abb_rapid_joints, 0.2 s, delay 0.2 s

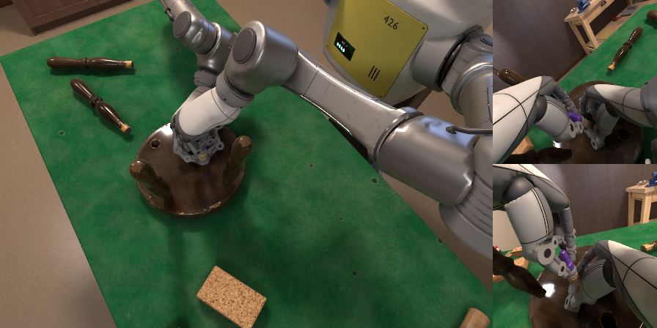R joints 69 54 -59 123 -139 58 -59, 571 17 40, 13 76 -64, 99 -17 0, 7, tips 17 35 121, 19 68 124, 7 48 68, -11 46 60. L joints 108 51 -92 129 66 -71 99, 569 13 94, 0 0 -100, -99 17 0, 5, tips 16 -38 134, 17 -69 135, 7 -49 68, -11 -47 60. Torso joints 579. Camera 698 327 640, -29 -37 -88, -83 56 4
T_ROB_R: MoveAbsJ [69.0,53.6,-58.7,123.1,-139.1,58.2,-59.4], vmax, fine, tool0;
T_ROB_R: g_MoveTo 6.9;
T_ROB_R: Set_thumb [17.2,34.9,120.9];
T_ROB_R: Set_index [18.9,67.8,124.1];
T_ROB_R: Set_middle [7.0,48.3,68.0];
T_ROB_R: Set_ring [-10.8,46.4,60.2];
T_ROB_L: MoveAbsJ [107.6,51.1,-91.8,129.1,65.7,-71.1,98.5], vmax, fine, tool0;
T_ROB_L: g_MoveTo 5.2;
T_ROB_L: Set_thumb [16.5,-37.6,133.5];
T_ROB_L: Set_index [16.8,-69.2,135.5];
T_ROB_L: Set_middle [7.0,-48.8,67.9];
T_ROB_L: Set_ring [-10.8,-47.0,60.1];
Set_torso [579.1];

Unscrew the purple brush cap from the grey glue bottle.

T_ROB_R: MoveAbsJ [68.2,53.2,-59.2,122.8,-140.3,58.0,-59.3], vmax, fine, tool0;
T_ROB_R: g_MoveTo 0.0;
T_ROB_R: Set_thumb [20.2,66.9,106.9];
T_ROB_R: Set_index [24.9,35.6,103.1];
T_ROB_R: Set_middle [7.0,48.3,68.4];
T_ROB_R: Set_ring [-10.8,46.4,60.5];
T_ROB_L: MoveAbsJ [107.6,51.1,-91.8,128.8,65.9,-71.0,98.2], vmax, fine, tool0;
T_ROB_L: g_MoveTo 8.7;
T_ROB_L: Set_thumb [16.4,-35.1,132.6];
T_ROB_L: Set_index [16.8,-71.4,135.3];
T_ROB_L: Set_middle [6.9,-48.8,68.4];
T_ROB_L: Set_ring [-10.8,-47.0,60.2];
Set_torso [578.2];
